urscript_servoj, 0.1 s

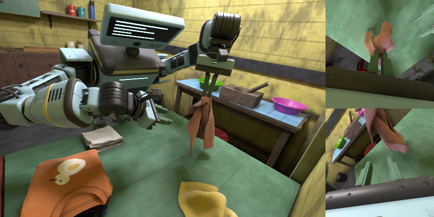R joints 113 50 -68 104 126 -51 -15, 541 -86 954, 8 90 -42, 86 -27 -43, 37. L joints 150 1 -88 46 107 -109 -15, 604 35 1046, -1 -1 -100, -88 -47 1, 8. Torso joints 273. Base. Camera 888 -439 1203, -66 63 -41, 65 75 12
servoj([1.9804, 0.8785, -1.1942, 1.8179, 2.1922, -0.8854, -0.2693]) # right
rq_move(169) # right
servoj([2.6151, 0.0225, -1.5369, 0.7963, 1.8696, -1.8947, -0.2536]) # left
rq_move(236) # left
set_torso([0.273])
set_base([0.000, 0.000, 0.0000])

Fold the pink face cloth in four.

servoj([1.9215, 0.8887, -1.1579, 1.8481, 2.2234, -0.7875, -0.2646]) # right
rq_move(162) # right
servoj([2.6254, 0.0134, -1.5357, 0.7678, 1.8701, -1.9078, -0.2181]) # left
rq_move(245) # left
